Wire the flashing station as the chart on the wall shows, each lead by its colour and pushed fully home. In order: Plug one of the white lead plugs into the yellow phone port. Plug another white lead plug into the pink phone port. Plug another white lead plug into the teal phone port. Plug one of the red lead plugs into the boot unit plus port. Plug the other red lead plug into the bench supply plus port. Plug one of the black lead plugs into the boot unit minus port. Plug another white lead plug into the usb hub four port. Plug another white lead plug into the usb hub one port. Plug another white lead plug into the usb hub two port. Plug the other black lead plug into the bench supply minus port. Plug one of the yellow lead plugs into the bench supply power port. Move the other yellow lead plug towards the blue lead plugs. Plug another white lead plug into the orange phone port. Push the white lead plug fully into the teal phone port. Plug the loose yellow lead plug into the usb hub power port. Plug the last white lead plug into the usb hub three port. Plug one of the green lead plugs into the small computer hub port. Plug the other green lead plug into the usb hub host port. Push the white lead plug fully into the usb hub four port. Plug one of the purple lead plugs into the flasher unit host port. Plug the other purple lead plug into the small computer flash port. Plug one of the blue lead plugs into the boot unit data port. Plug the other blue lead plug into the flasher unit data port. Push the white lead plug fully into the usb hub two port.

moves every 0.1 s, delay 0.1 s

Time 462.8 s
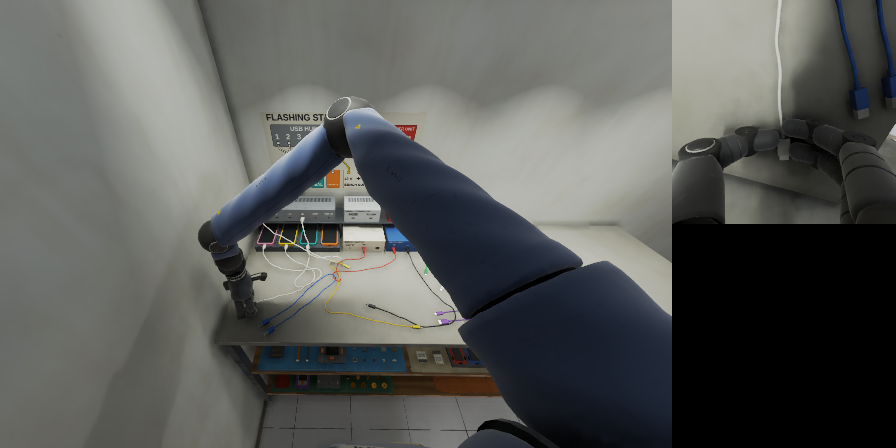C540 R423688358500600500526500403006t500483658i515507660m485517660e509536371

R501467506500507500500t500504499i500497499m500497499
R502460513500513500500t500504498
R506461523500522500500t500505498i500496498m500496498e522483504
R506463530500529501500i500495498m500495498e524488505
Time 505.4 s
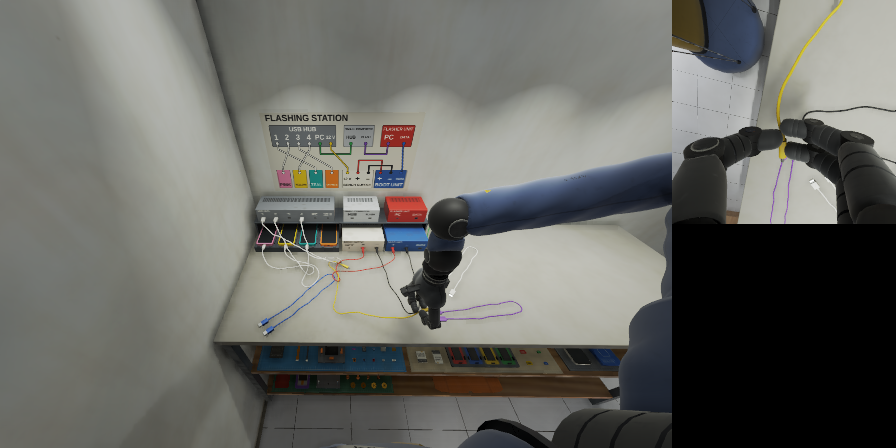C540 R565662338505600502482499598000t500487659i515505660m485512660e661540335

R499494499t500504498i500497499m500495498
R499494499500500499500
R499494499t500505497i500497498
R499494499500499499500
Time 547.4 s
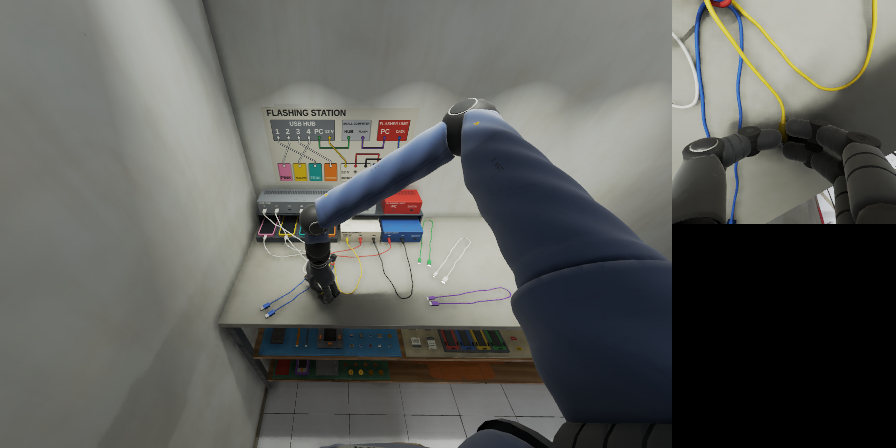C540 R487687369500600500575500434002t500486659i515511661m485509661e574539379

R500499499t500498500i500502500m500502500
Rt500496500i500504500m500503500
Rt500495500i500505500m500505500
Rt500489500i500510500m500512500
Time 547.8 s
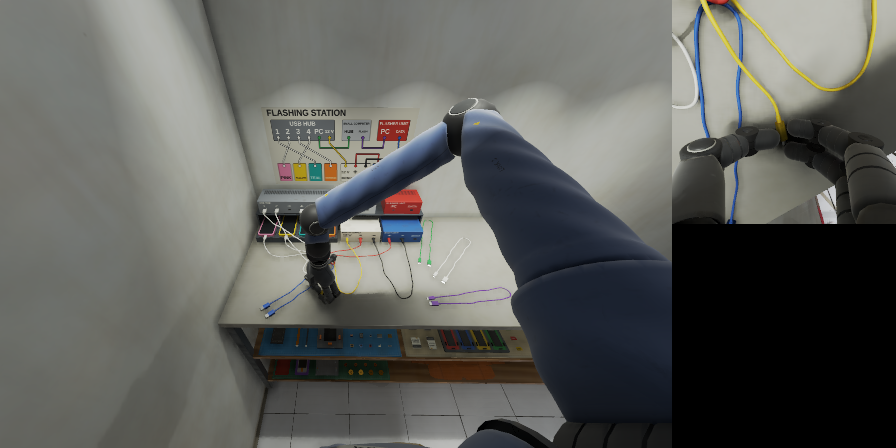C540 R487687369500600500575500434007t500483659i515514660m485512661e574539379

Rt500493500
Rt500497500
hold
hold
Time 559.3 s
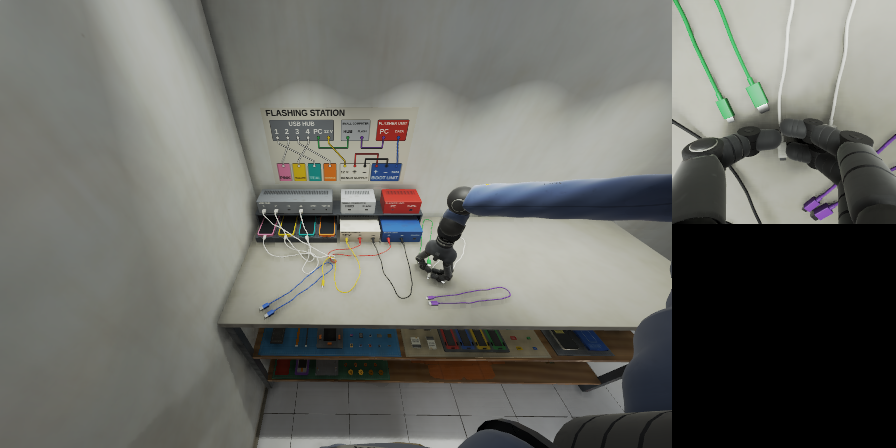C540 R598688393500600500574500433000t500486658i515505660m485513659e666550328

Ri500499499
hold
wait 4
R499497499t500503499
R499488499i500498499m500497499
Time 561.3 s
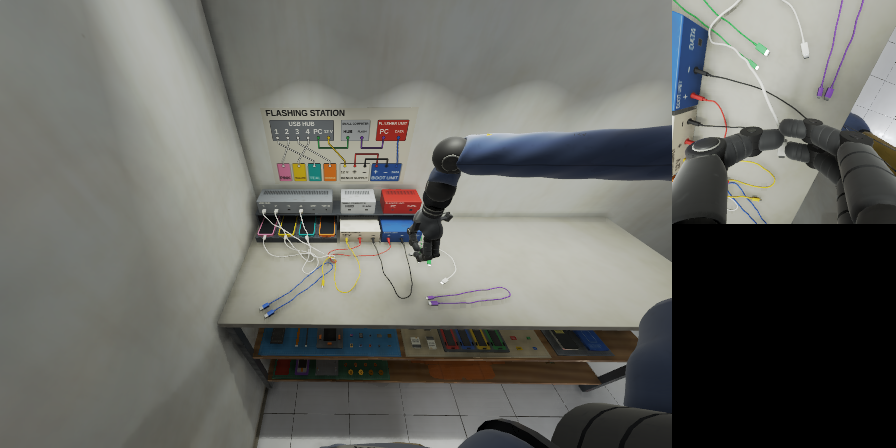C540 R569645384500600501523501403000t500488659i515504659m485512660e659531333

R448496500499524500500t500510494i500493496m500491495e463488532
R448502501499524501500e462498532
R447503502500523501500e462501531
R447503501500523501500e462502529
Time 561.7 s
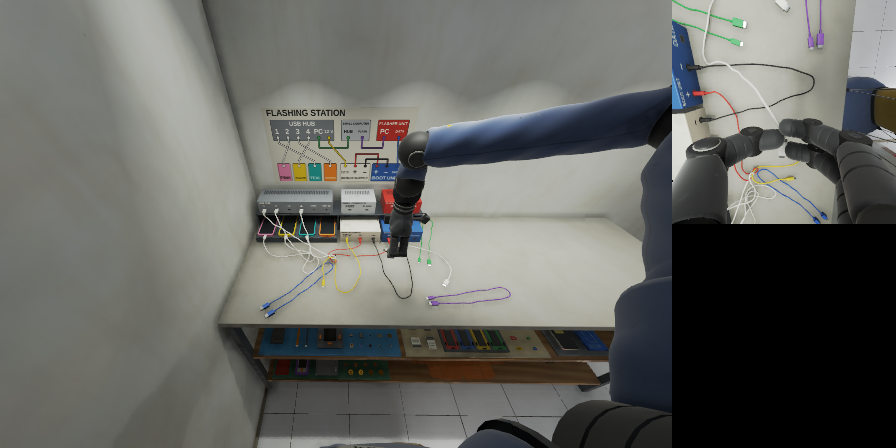C540 R548643383500600500486500401000t500489659i515503660m485512660e642522348

R447503502500524501500e460505528
R448505504500524501500e461507526
R450507507501525501500e461509524
R454509512501526501500e462512522
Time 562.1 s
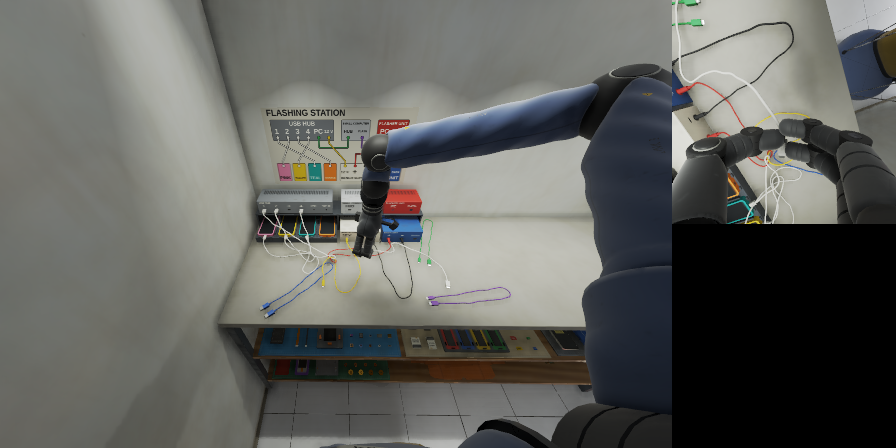C540 R525645385500600499451499413000t500489659i515503660m485512660e623522361

R458511517501527501500e464515520
R463514520500528501500e465518518
R465515523501529501500e467520516
R466516525501529501500e469519514
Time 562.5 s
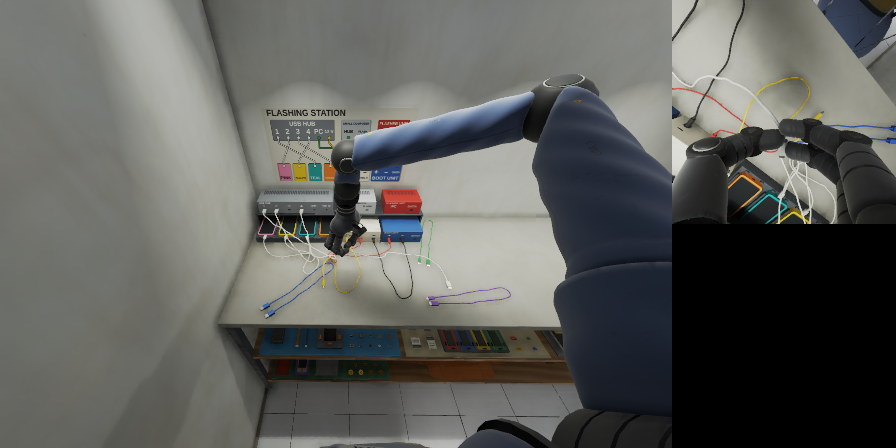C540 R506651392499600500420499440000t500489659i515503660m485512660e605528370

R468517526501528501500
R472520529501527500500
R477525532501525500500
R486529536502520501500
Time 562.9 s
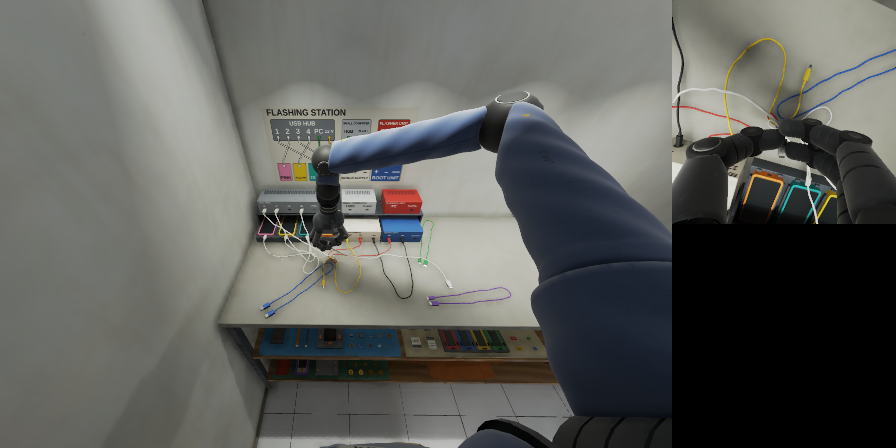C540 R493659404499600500402499479000t500489659i515503659m485512660e590536376

R495530536502514501500
R502527531502509500500e488520504
R504522524502506500500e490514502
R503514517
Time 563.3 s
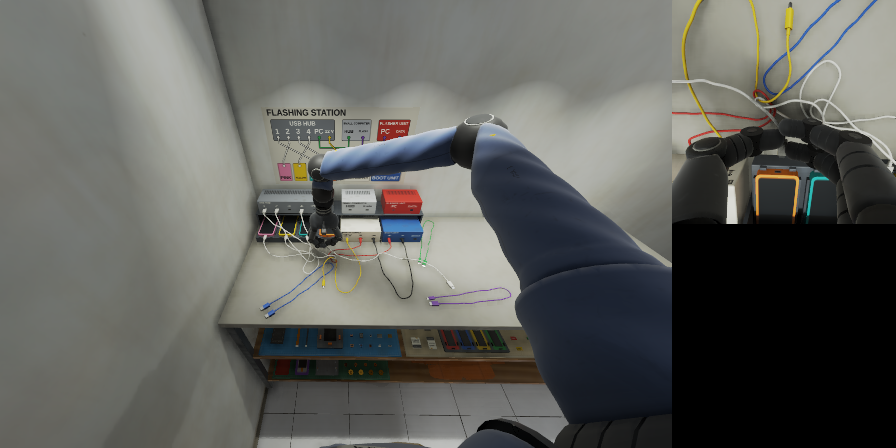C540 R489673419499600501400499502000t500489659i515503659m485512660e581548378

R503510510501502500500
R501501506
hold
hold
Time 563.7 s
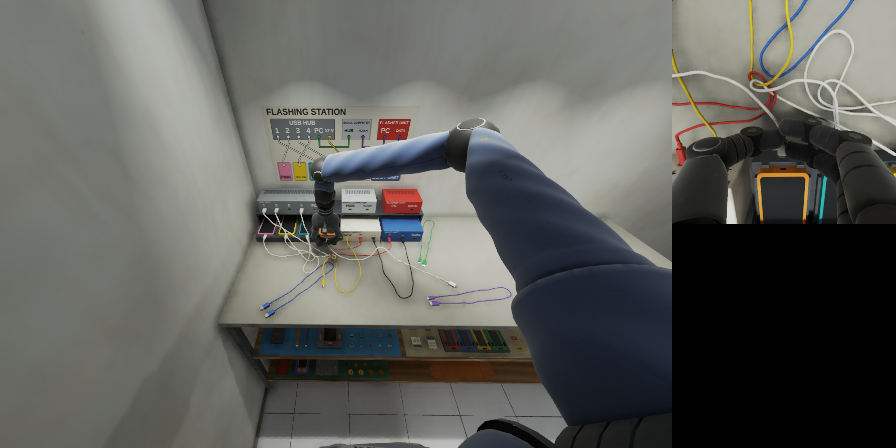C540 R490677425499600501400499507000t500489659i515503659m485512660e580549379

hold
hold
hold
R499499501504498499500
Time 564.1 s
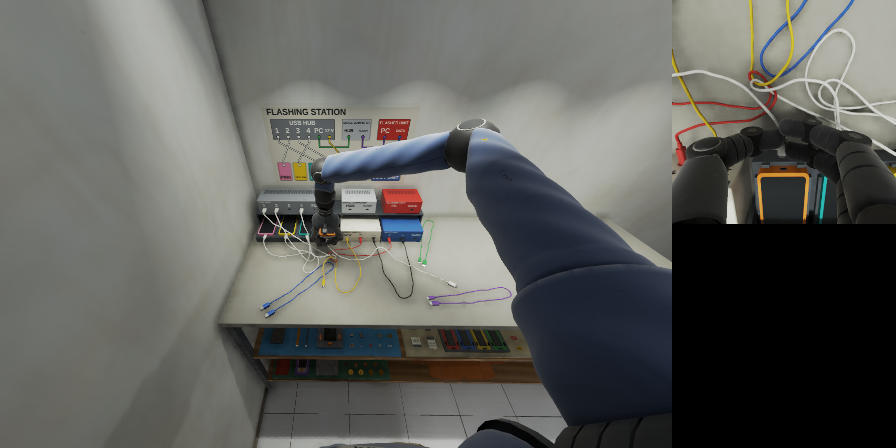C540 R490677425499600502400499506000t500489659i515503659m485512660e580549379

R499499503507497498500
R499498503508496497500
R499498503508496497500
R499499503
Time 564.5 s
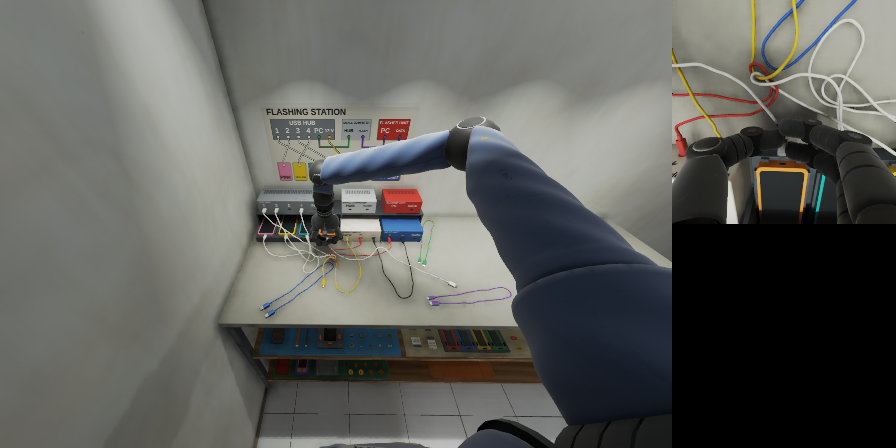C540 R490677427501600510400501502000t500489659i515503659m485512660e579548379

R500501503
R500501503501500500500
R499501503
hold
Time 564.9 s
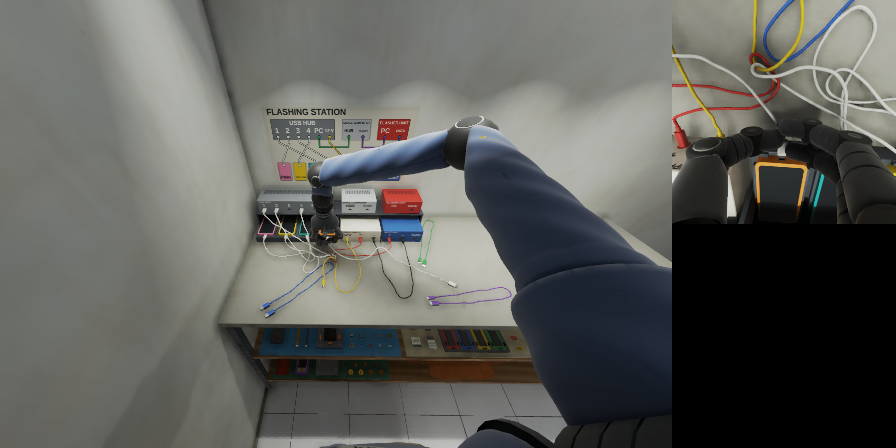C540 R490678429503599514400503501000t500489659i515503659m485512660e579548379

hold
hold
R500500501
R500501503
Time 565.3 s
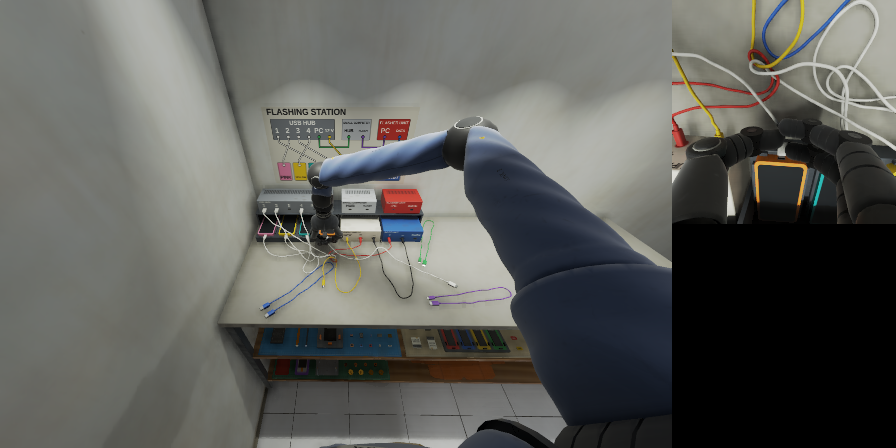C540 R490678429503599515400503501000t500489659i515503659m485512660e578548379

R499501502500500501500
R499501501
R500500501500500502500t500507496i500496498m500493497
R500500501t500506496i500497498m500494497
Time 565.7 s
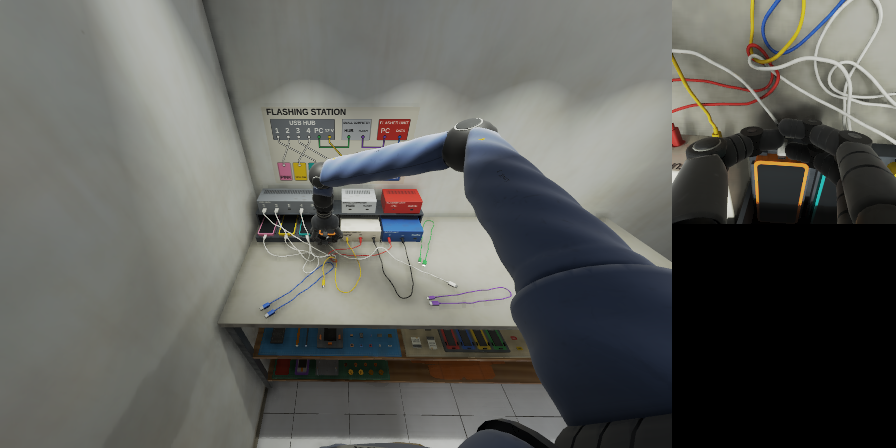C540 R490679431502599514400502501000t500489659i515503659m485512660e579549379

R500499501t500505497m500494498
R499499501t500506496m500494497
Rt500507496i500495497m500493497
Rt500508495m500492496
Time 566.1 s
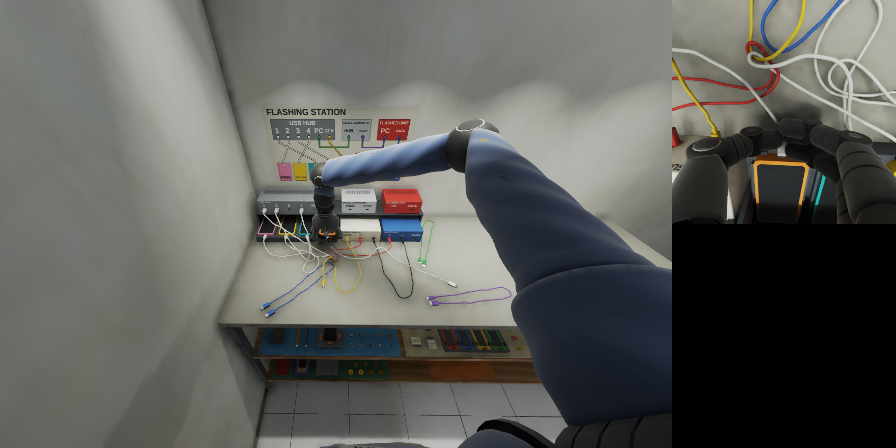C540 R490679431500599514400500501000t500488659i515503660m485512660e580549379

Rt500509494i500494496m500491496
Rt500510494i500493496
R500499501500499501500
R500498502
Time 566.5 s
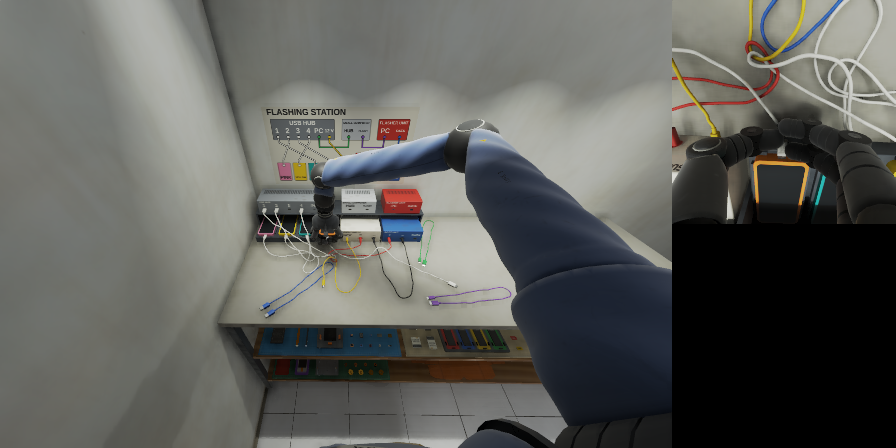C540 R490679431500599514400500500000t500488659i515503660m485512660e580549379

R500498504500500502500
R499498505
R499498506
R499498507
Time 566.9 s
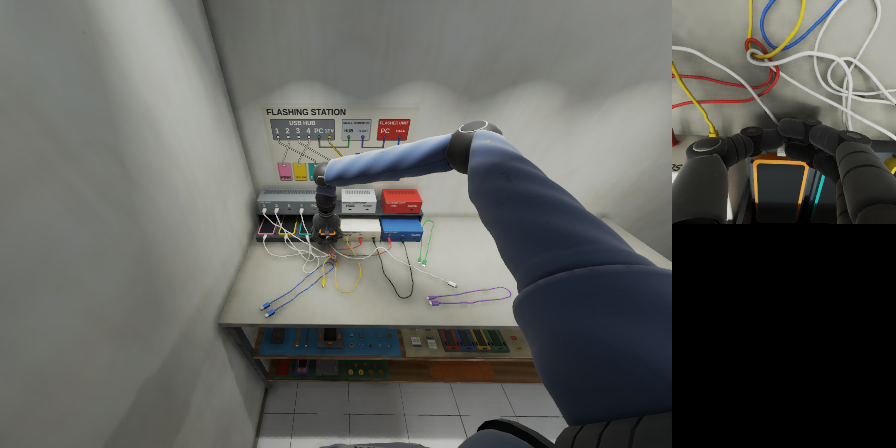C540 R490679432498599514400498500000t500489659i515503660m485512661e581550379

R499499507
hold
hold
R500499499
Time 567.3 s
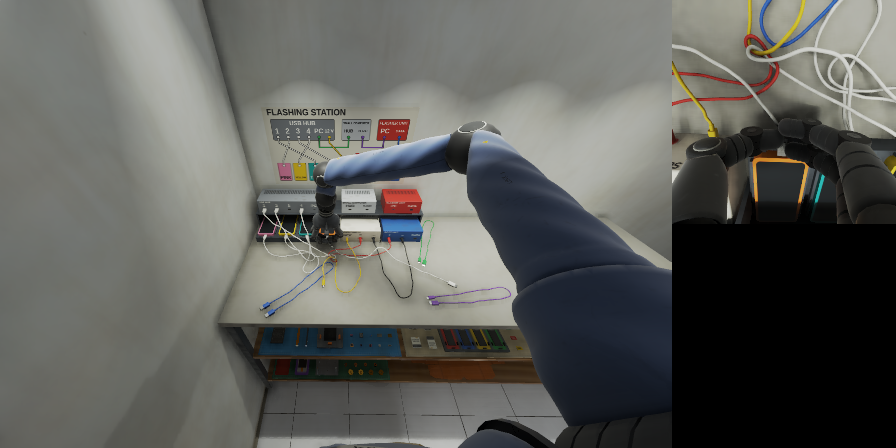C540 R490679433498599514400498500000t500488659i515503660m485512661e581550380

hold
hold
hold
hold
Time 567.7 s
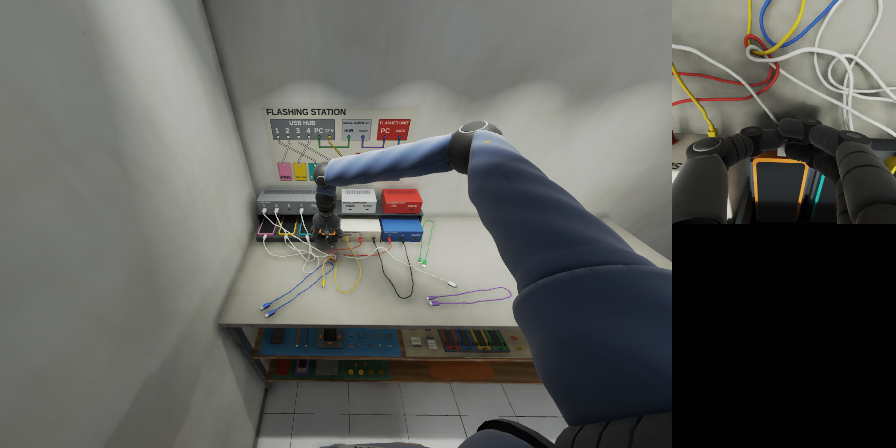C540 R490679432498599514400498500000t500488659i515503660m485512661e582550379

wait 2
Rm500490495
Rt500506495i500499497m500495496
Rt500497498i500509499m500502498
Rt500491500i500516501m500507500
R499498500t500489501i500516502m500508501
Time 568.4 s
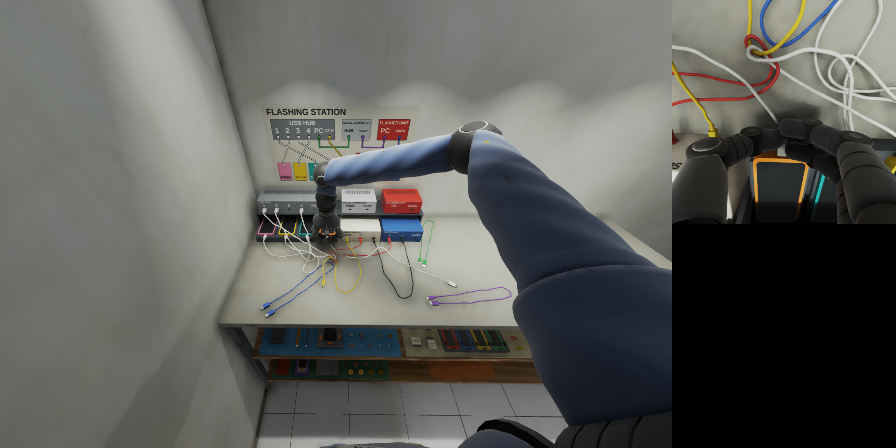C540 R490679433498599514400498500000t500488658i515505659m485513660e582550379

Rt500490502i500510501
Rt500496500m500503500
Rt500500499
Rt500501500
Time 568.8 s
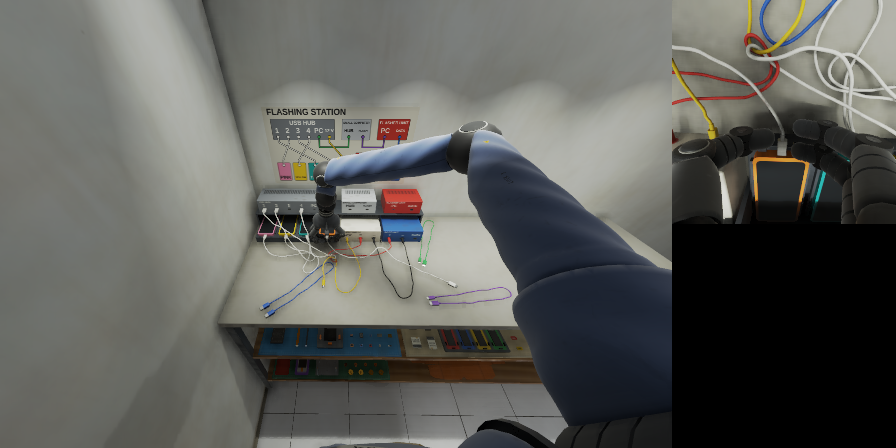C540 R490679433498599514400498500019t500478658i515520660m485520660e581550379

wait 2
R500490497
R500481495
R499471494
R496466493499499500500
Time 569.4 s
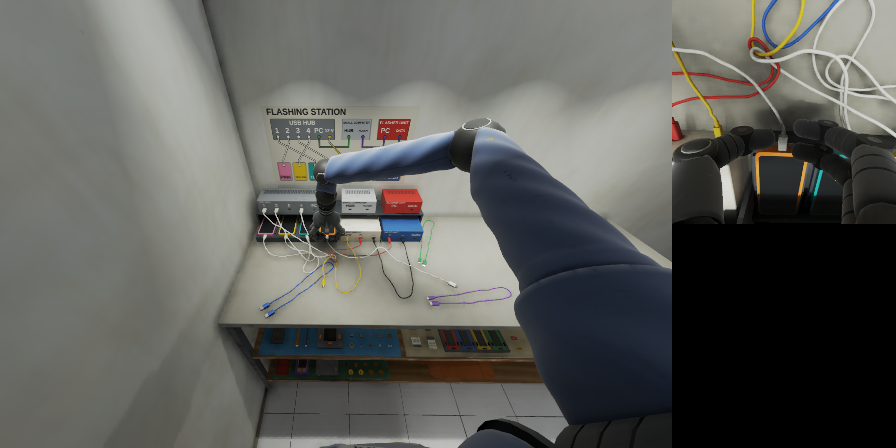C540 R490675432497599514400497500019t500478659i515520660m485520660e583548378

R487466493498497499500e489482501
R477471493496496498500t500497500i500503500m500503500e475483503
R466480496494495498500e462491505
R462490497492494498500i500503500m500503500e456497505
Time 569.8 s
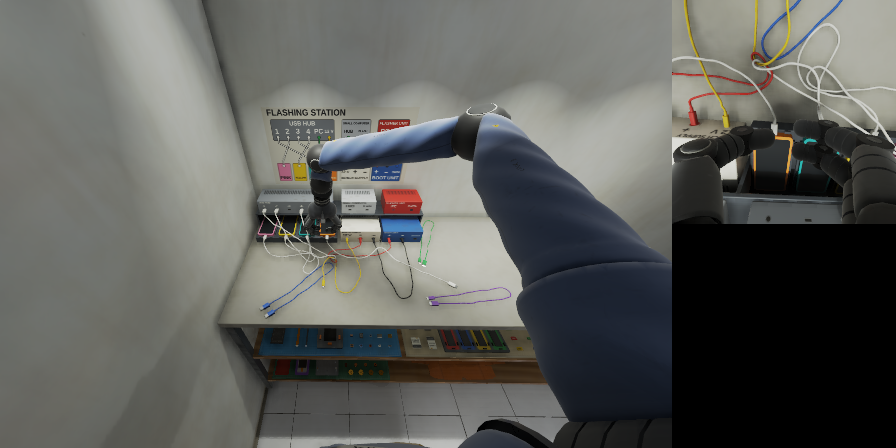C540 R485662430498599512400498497020t500477659i515521660m485521660e579540379

R463501498493492498500e448494504
R468510499494492498500e451496502
R480518500497494499500e466508502
R494523501499496500500e484517502
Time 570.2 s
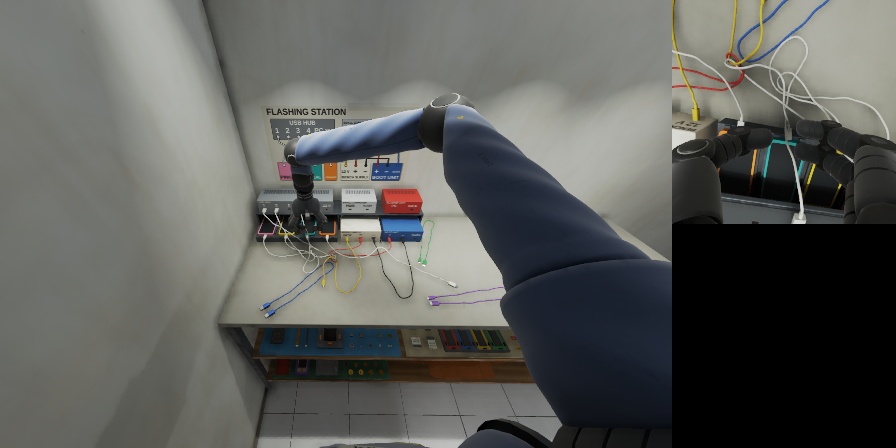C540 R470662429500600501401500486025t500475659i515523660m485523660e559537380

R500520501500497500500e495514501
R501513500
R499505499501499500500
hold
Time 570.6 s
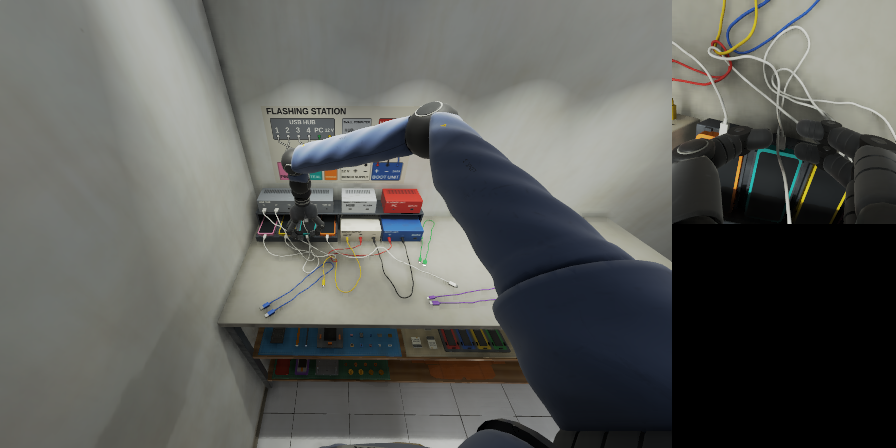C540 R468670429501600499402500481026t500475659i515523660m485524660e555541380

hold
hold
R500503503500498500500t500503500i500497500m500497500
R500508505500495500500t500504498i500498499m500498499
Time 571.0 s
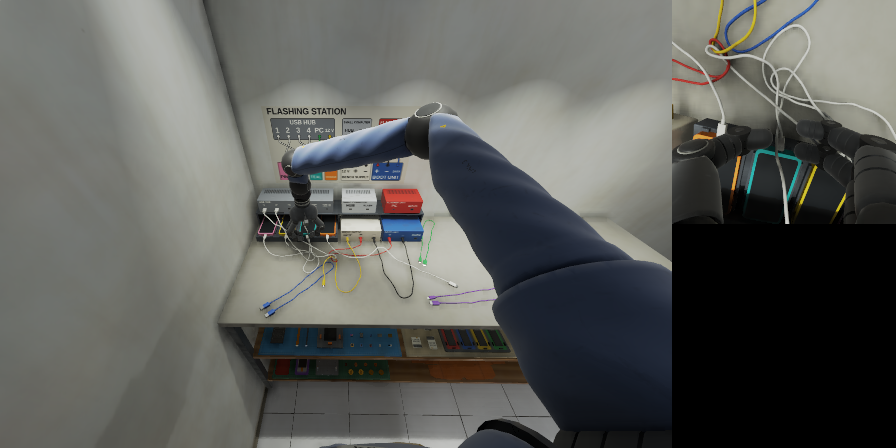C540 R468671429500600500402500480026t500475659i515523660m485524660e555541380

R500512505500495500500t500502500i500498500m500497500
R499512504500496500500t500503499i500498499m500498499
R499511501t500505498i500496498m500496498
R499508499t500500499i500499500m500499500
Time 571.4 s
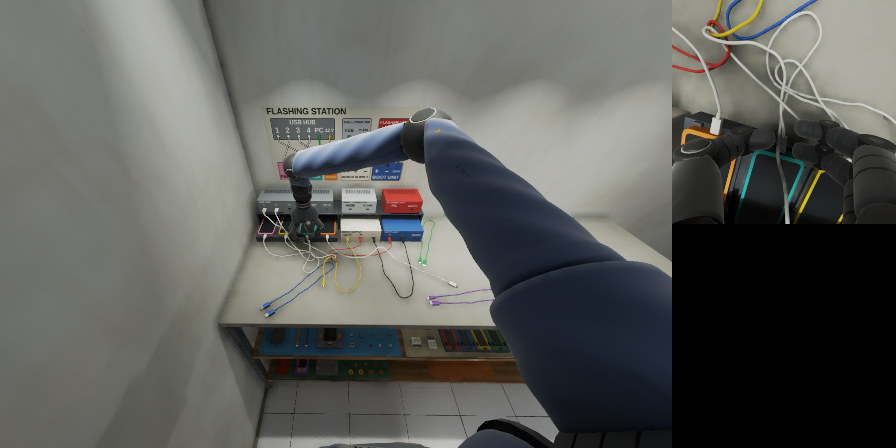C540 R469676432500600499404500474020t500478658i515521660m485521660e553544380

R500503498t500498501m500501501
hold
Ri500501501
R499499499t500504501i500497501m500496501
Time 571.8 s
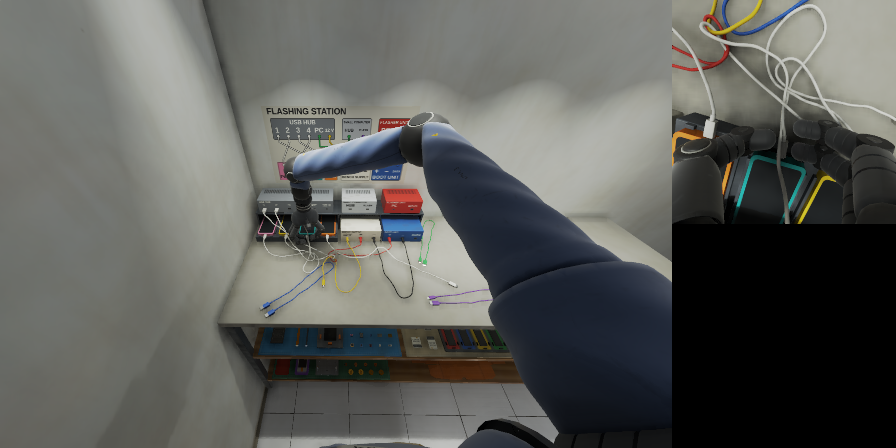C540 R469678432500600500404500473018t500479658i515520660m485520660e553546380

Rt500505500i500495500
Rt500505500i500495500m500495500
Rt500504500i500495500m500494500
Rt500503500i500495500m500494500
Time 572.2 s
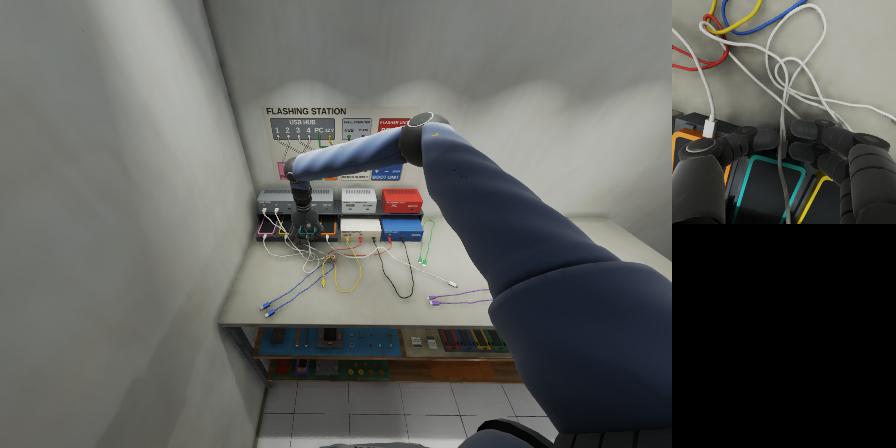C540 R469678432500600500404500473011t500483658i515516660m485517660e553546380

Rt500503500i500495500m500495500
Rt500504500i500495500m500500499
Rt500504500i500495500
Rt500499499i500495500
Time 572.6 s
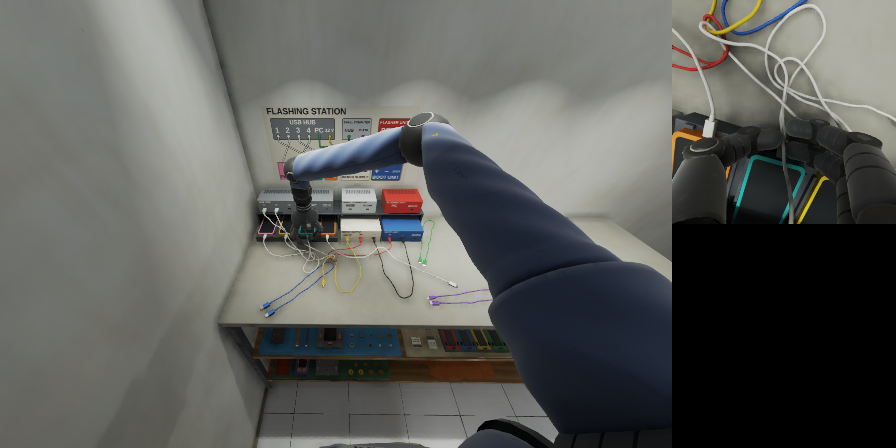C540 R469678432500600500404500473003t500486659i515511660m485513661e553546380

Ri500495499
Ri500494499
Rt500505498i500498498m500497499
Rt500509496i500496497m500494498
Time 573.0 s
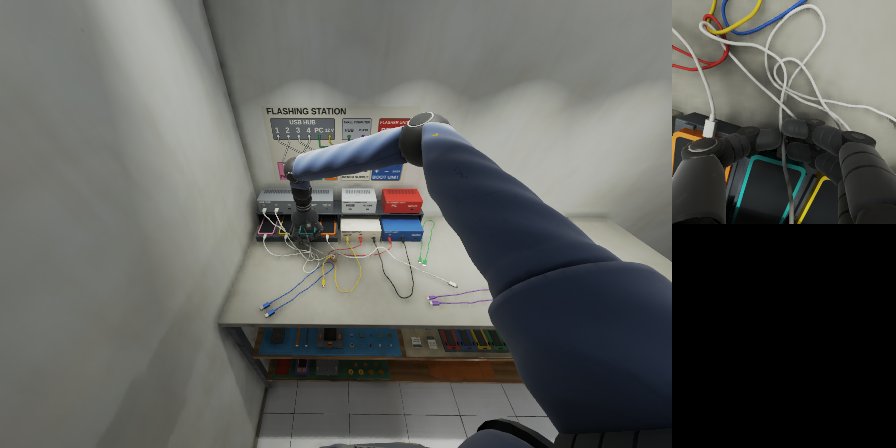C540 R469678432500600500404500473002t500485659i515506660m485514660e553546380

Rt500512494i500494495m500493496
Ri500494496
Rm500493496
Rt500508496m500494497
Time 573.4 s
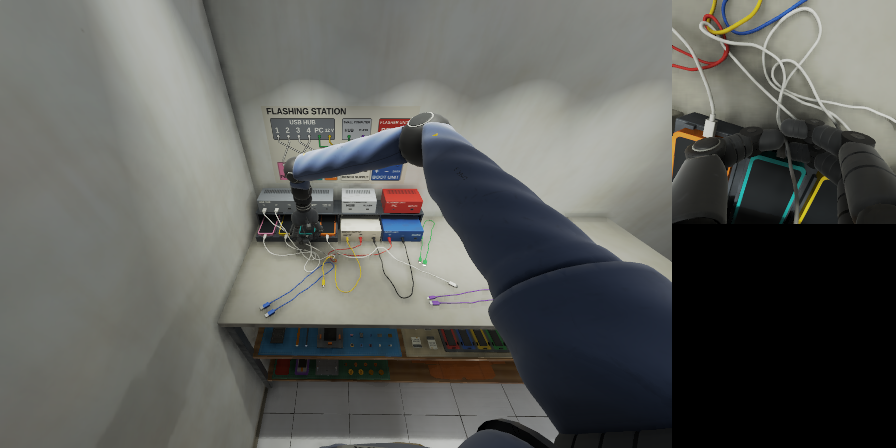C540 R469678432500600500404500473000t500489658i515506660m485513660e553546380

R499499499500501500500t500505497i500497498m500496498
R498498499500505500500t500504498
R497498499500510500500
R496498499500513500500
R496498500500513500500
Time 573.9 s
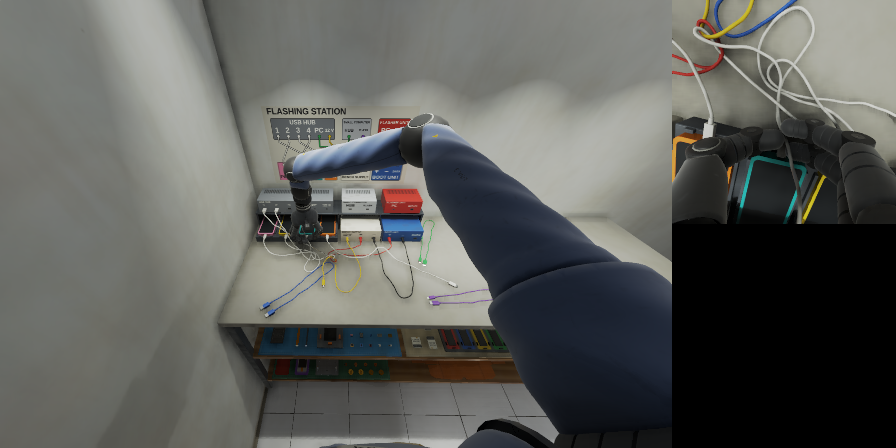C540 R468678432500600499402500481000t500489658i515506660m485513660e553547381

R496499500501509500500
R498499500501505500500
Rt500506497i500496498m500495498
Rt500507496
